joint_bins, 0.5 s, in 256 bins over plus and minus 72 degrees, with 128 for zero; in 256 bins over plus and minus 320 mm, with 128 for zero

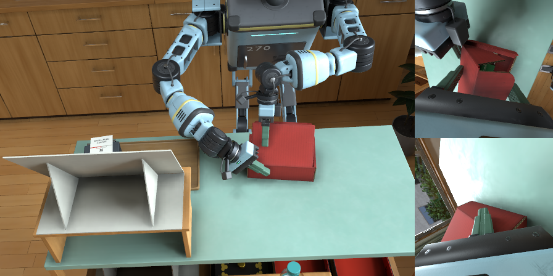R joints 118 30 -96 65 138 -50 22, 668 -79 54, 11 78 -62, -8 -61 -79, 0. L joints 130 2 -92 81 79 -83 -18, 566 -70 114, 34 -5 -94, -93 13 -34, 88. Torso joints 329. Base. Camera 1599 -212 1184, -70 -3 -72, 1 100 -6

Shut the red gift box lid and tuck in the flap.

128 128 128 128 128 128 128 0 129 128 130 128 132 125 127 203 128 128 128 128
